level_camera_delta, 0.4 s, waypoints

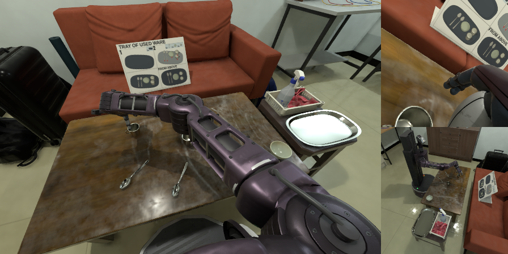R -266 472 458, 0 100 0, 0 0 100, 81, tips 13 -11 103, 20 89 104, 5 90 105, -8 34 59, -18 32 52. Base. Head -24 49. Camera 565, 0 75 66, 100 0 0

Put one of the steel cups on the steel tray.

R496536493500500501493t500508501i500493501m500494500r500500497l500500499
